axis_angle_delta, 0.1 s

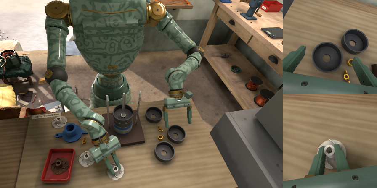R 743 -64 38, 64 32 -70, 43 -90 -1, 21. L 617 244 100, 71 0 -70, -1 -100 0, 102. Base. Camera 998 -91 782, -63 22 -74, 23 97 10

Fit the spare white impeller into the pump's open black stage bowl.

right position: 0.1 0.0 -0.1; rotation: 0.02 0.14 -0.99 0.5; gripper: 0.0
base: 0.0 0.0 0.0
